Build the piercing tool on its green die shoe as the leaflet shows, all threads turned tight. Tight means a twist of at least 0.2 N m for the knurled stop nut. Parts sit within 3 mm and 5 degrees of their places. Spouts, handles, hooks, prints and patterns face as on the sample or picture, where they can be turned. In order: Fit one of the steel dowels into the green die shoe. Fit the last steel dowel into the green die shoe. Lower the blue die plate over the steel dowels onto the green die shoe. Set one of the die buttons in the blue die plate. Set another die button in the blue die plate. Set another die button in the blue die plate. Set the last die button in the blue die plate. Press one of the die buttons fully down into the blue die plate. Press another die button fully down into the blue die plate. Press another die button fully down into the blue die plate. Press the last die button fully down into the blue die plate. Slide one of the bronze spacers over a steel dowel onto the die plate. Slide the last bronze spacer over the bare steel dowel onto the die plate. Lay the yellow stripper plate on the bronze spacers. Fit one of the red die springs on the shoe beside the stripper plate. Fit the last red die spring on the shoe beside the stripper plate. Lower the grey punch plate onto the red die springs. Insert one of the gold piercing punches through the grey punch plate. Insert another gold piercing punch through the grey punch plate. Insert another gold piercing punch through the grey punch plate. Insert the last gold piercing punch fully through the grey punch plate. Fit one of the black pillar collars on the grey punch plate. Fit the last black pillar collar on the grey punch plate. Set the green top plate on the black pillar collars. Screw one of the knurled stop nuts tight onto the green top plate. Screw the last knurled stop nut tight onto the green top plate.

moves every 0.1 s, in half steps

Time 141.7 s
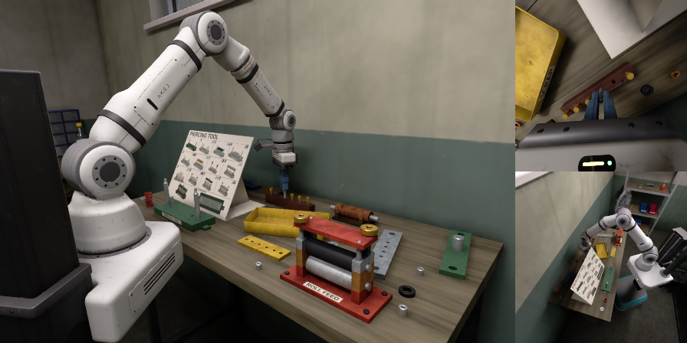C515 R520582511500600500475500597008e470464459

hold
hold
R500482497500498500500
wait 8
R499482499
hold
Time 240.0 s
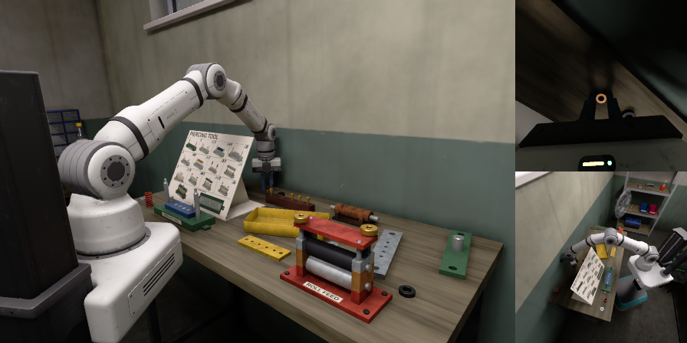C515 R506596554500600500600500497019e465490485

R481426491501498499500
R474412490500496500500
R470402486500496500500
R468398481500496500500
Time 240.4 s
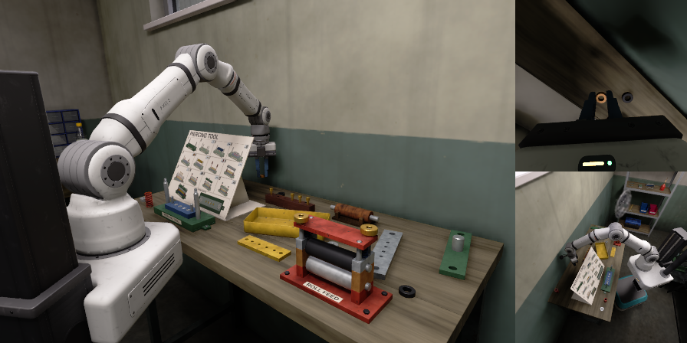C515 R501578551500600501600500499019e460477479

R467398480499494501500
R464400480499494501500
R465402479500494500500
R464400474500494500500
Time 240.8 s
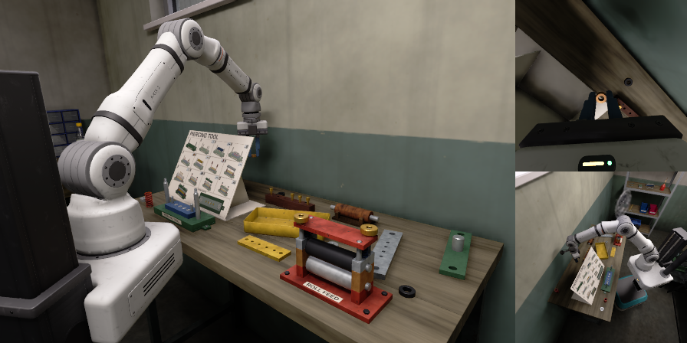C515 R494557547500600501600500504019e452463470

R462402470499494501500
R461406466497494500500
R457412458499494499500
R453420448500494500500
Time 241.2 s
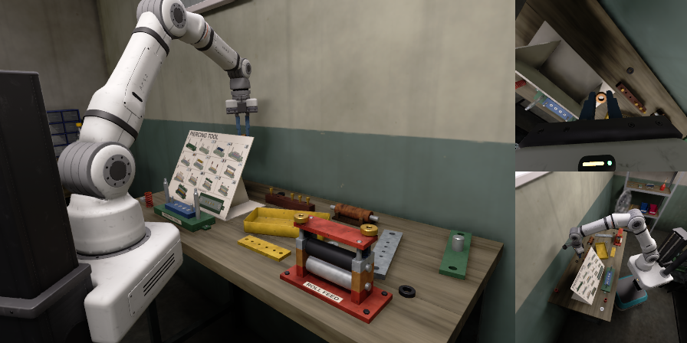C515 R485537540501600500600499508019e444452459

R448442433499494501500
R446470423499494501500
R443506420499494501500
R442536424500494500500
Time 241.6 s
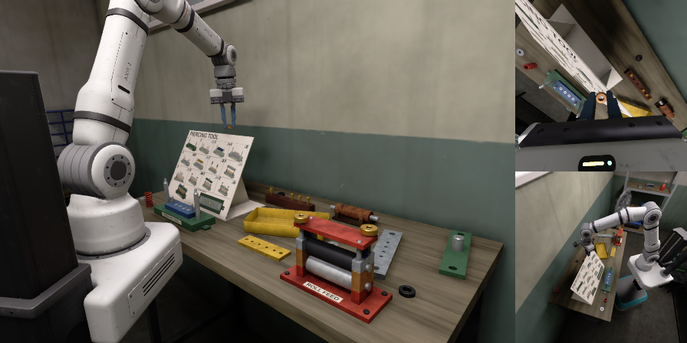C515 R474530524500600501599500513019e436442444

R441558434500494500500
R439568446
R436574457499496501500
R432576467499494501500
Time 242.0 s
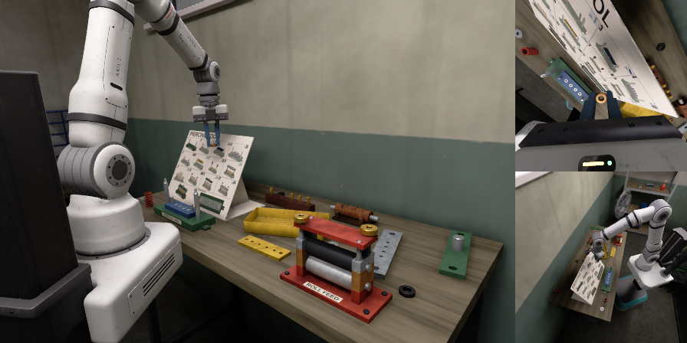C515 R460544512500600500599500516019e430438437

R430576476500494500500
R427574481500494500500
R423572486
R422572490501496501500
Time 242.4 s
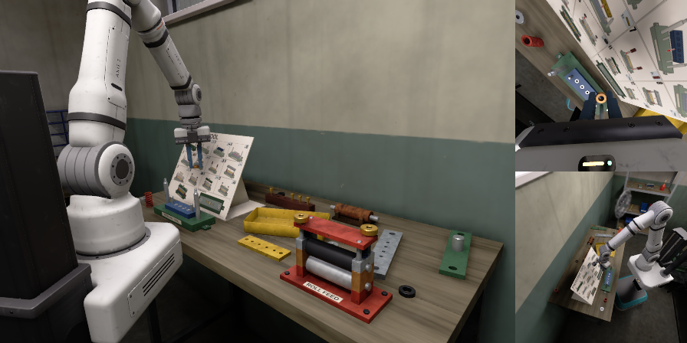C515 R445560507501600500598499520019e427439441

R422572496501496501500
R423568497500496500500
R435558499
R448546500501498501500
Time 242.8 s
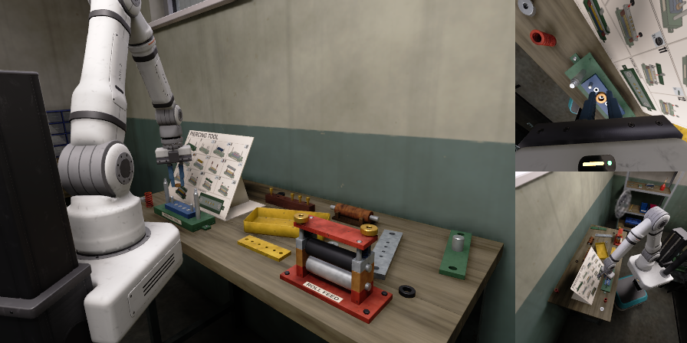C515 R429575507501600500597499522019e422443450

R467534500
R484524499
R494512500
hold
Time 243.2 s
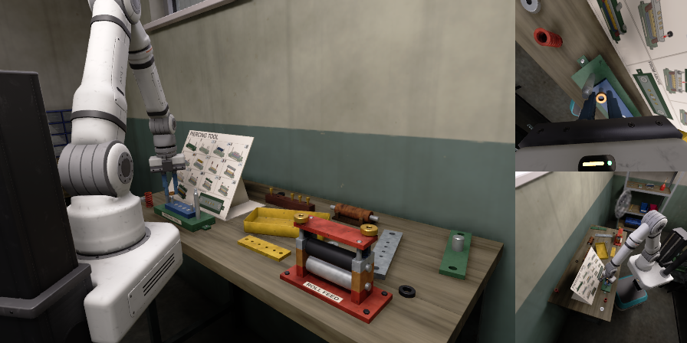C515 R424580507500600501597500523019e421445454

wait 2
R500500500
R499504499
R499508499
R500510500
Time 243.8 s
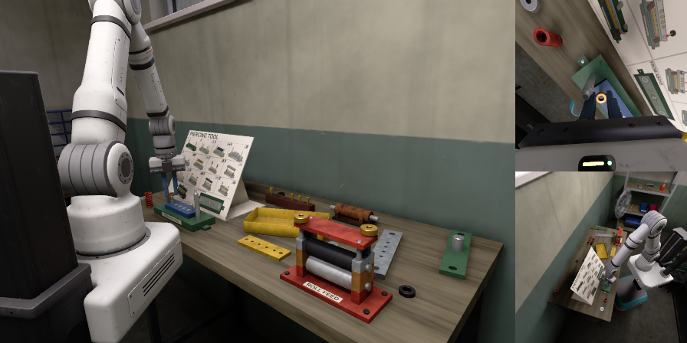C515 R424581507500600501597500523019e421445455

R500510500
R500510500
R500510500
R501512499
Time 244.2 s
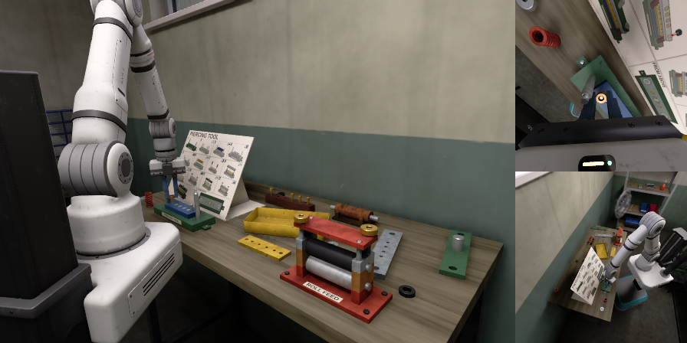C515 R424584507500600501597500523019e421446457

R501512499
R499510499
R499510499
R500510500
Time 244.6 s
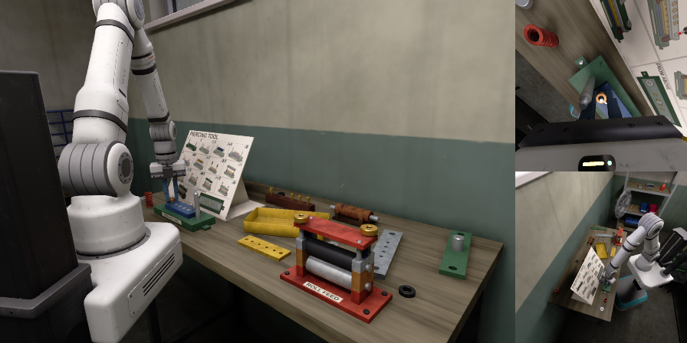C515 R424586507500600501597500523019e421447459

R500512500
R500510500
R500506500
hold
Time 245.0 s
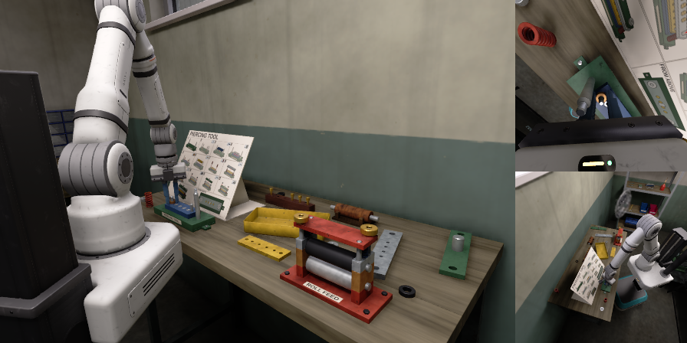C515 R424588507500600501597500523019e421448461

hold
R501500499500500500514
hold
hold
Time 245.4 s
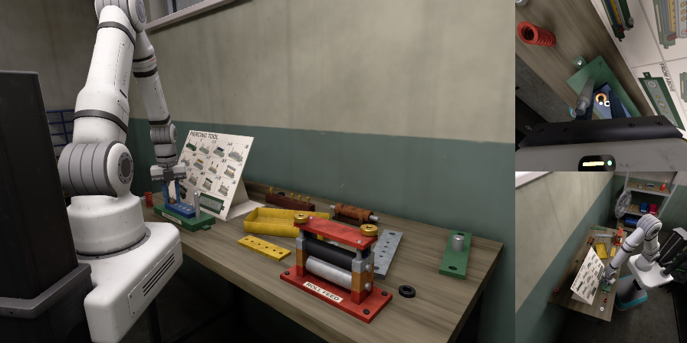C515 R424588507500600501597500523032e421448461

hold
hold
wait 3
R500490500
R500472500
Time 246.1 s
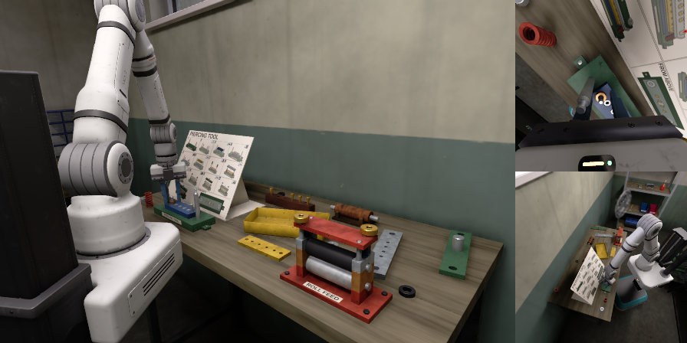C515 R424587507500600501597500523033e421448460

R501462499
R504464496
R521466489
R542460479
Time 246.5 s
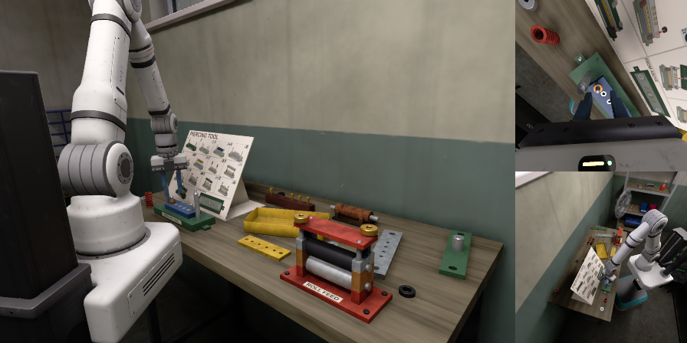C515 R427579505500600501597500523033e422444453

R564454467
R579450459
R589450457
R595454457
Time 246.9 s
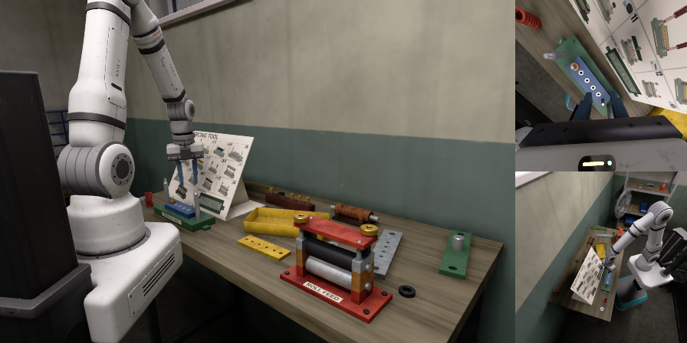C515 R444568497500600501597500523033e427439440

R599462455
R602470455
R603478457
R606488459
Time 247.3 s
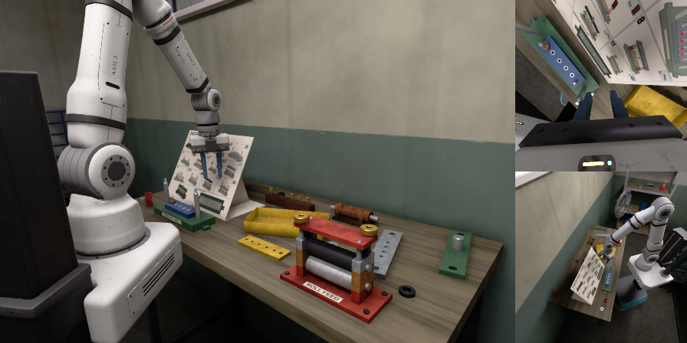C515 R466562487500600501597500523033e432437431

R606496459
R608502461
R609508462497498500500
R610514464
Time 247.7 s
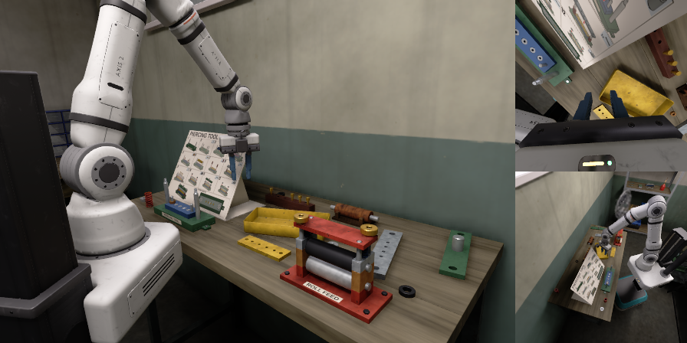C515 R489563479499600501597501524033e441439431

R609520465499500499500
R608524464
R608526464
R606530465
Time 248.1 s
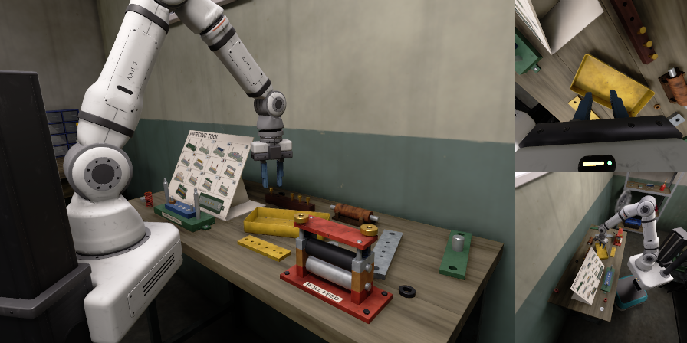C515 R512568471499600500597501523033e455444433

R606532465
R605534467
R603538465
R602540464
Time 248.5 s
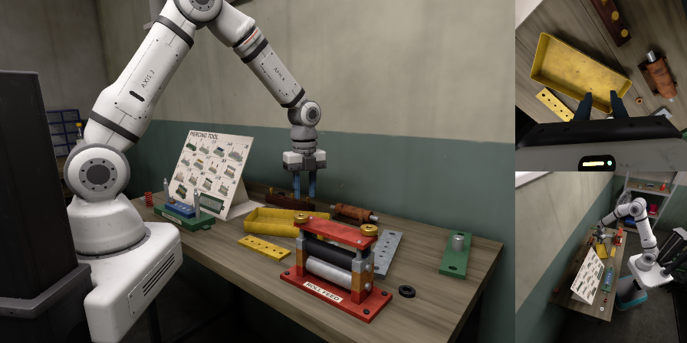C515 R534575463499600500597501523033e471452434

R602542464
R601544462
R594544464
R581538469
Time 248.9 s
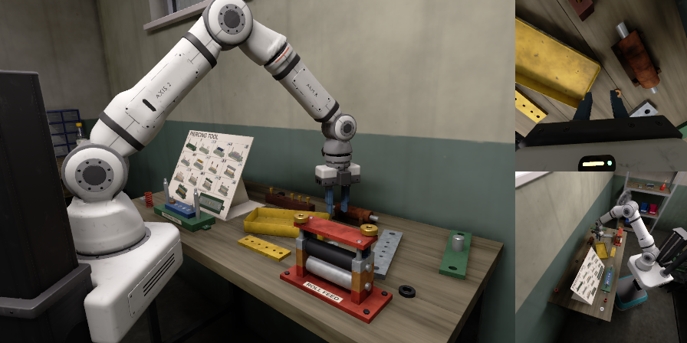C515 R554584455499600500597501523033e486464432

R564530475
R543522483
R525514491
hold
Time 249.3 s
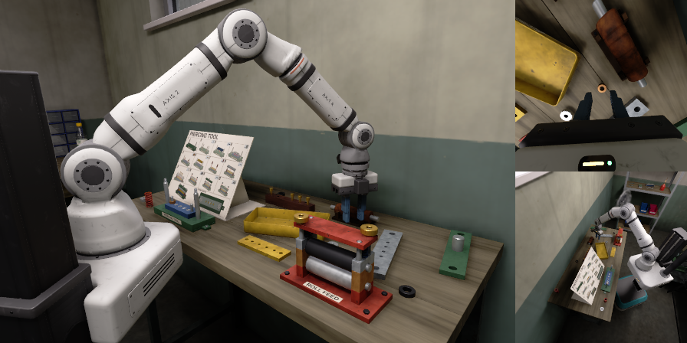C515 R563588452500600500597500523033e493471430

hold
hold
hold
R502522504
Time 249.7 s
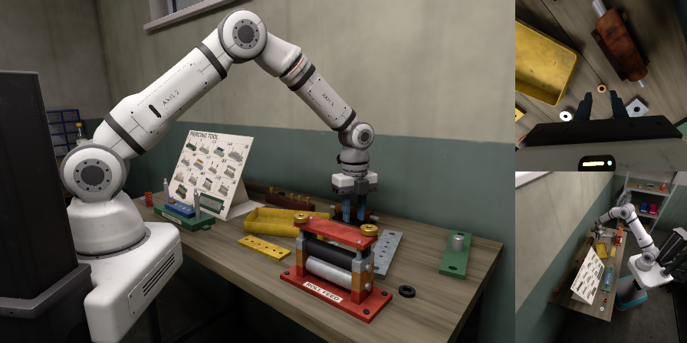C515 R563588452500600500597500523033e493471431

R503542506
R502546504
R500536500
R500520500
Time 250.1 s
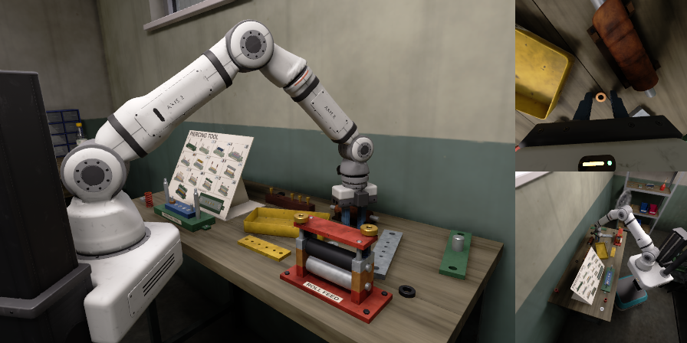C515 R563597453500600500597500523033e497476432

hold
hold
hold
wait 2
R499500499500500500467
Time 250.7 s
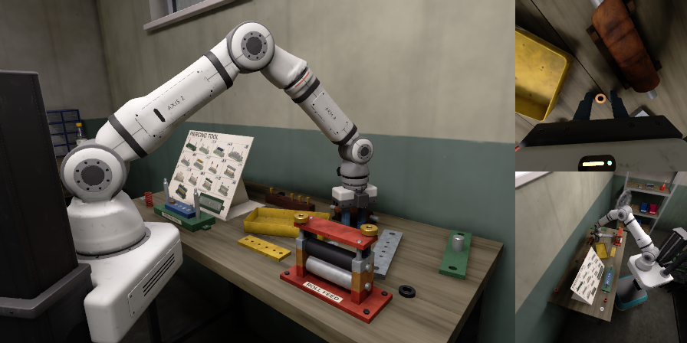C515 R563597453500600500597500523033e497477432

hold
hold
hold
hold
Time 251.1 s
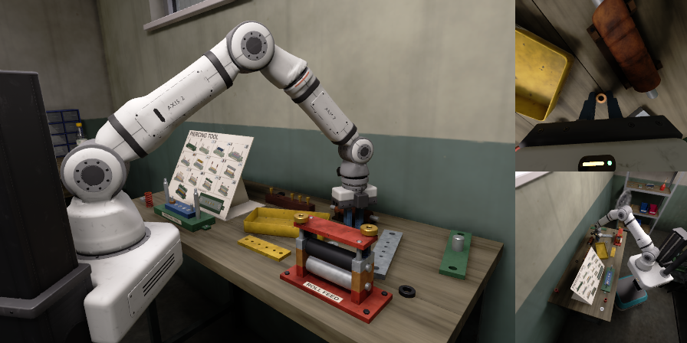C515 R563598453500600500597500523019e497477432

hold
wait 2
R494478503
R485458505
R461442513
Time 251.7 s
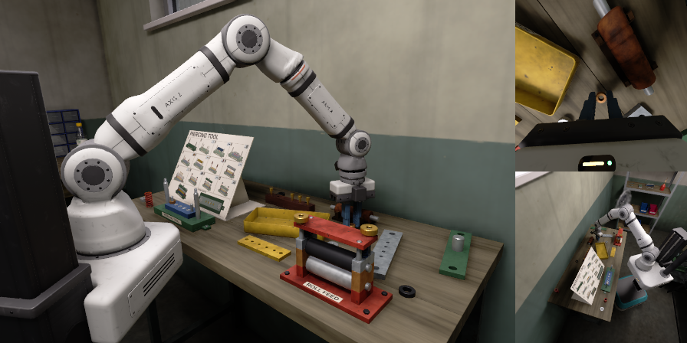C515 R561592454500600500597500523019e495473432

R439436522
R423436530
R416440531
R413446534
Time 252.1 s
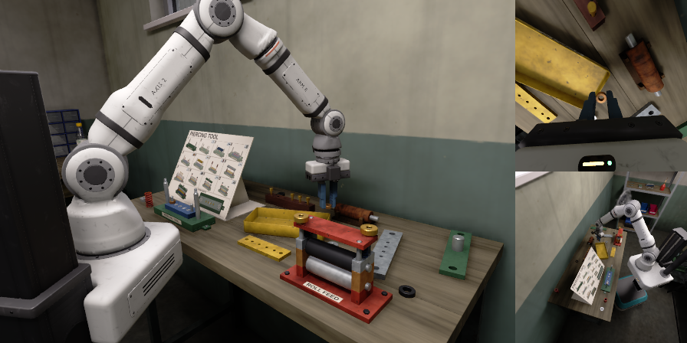C515 R544579460501600500597499523019e481460433

R411452537
R409458541
R410460544
R408464546
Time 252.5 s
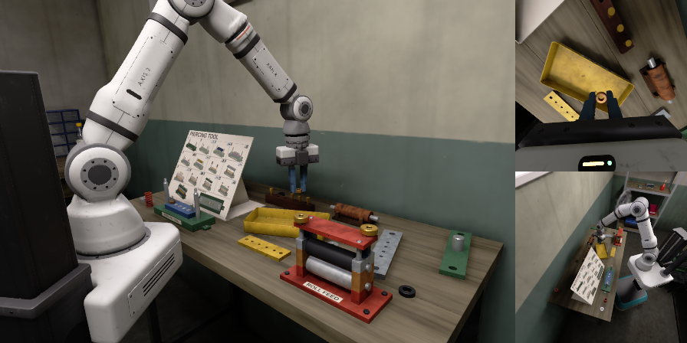C515 R525569469501600500597499523019e466450434

R408468549
R410472550
R408476551
R407478550
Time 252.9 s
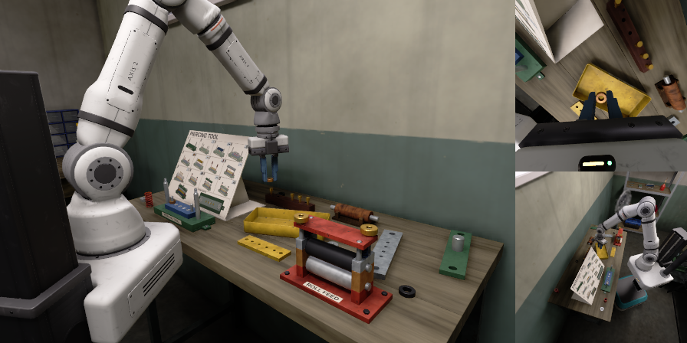C515 R505564480500600500597500523019e453444435

R405478546
R404478542
R402478537
R399478529
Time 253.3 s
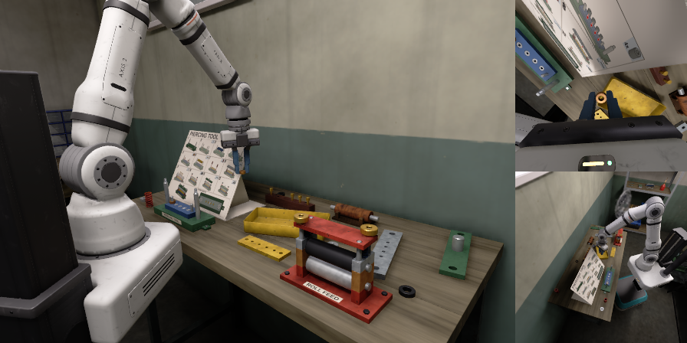C515 R484559488500600500597500523019e441439434

R397476519
R396478507
R395484498
R398500489
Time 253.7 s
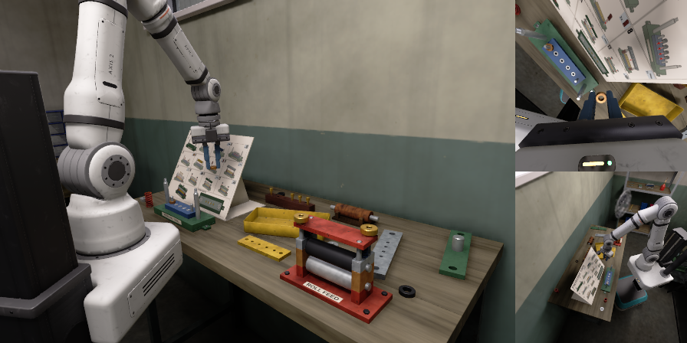C515 R461555489500600500597499523019e430436428

R405520482
R423552480
R443578482
R467586488
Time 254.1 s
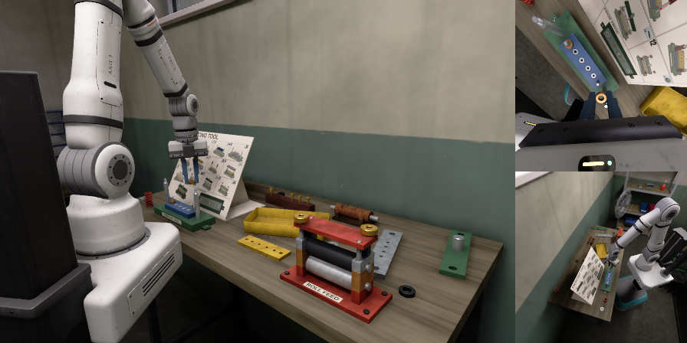C515 R446568486500600500597500523019e426436430

R484580493
R494562497
R497542500
R500520500
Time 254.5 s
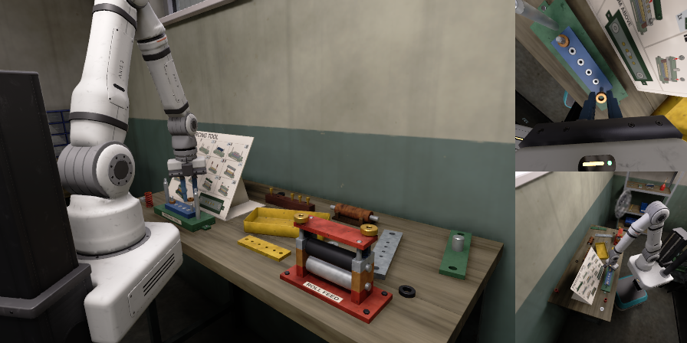C515 R445580485500600500597500523019e430440442

hold
hold
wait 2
R500502500
R500504500
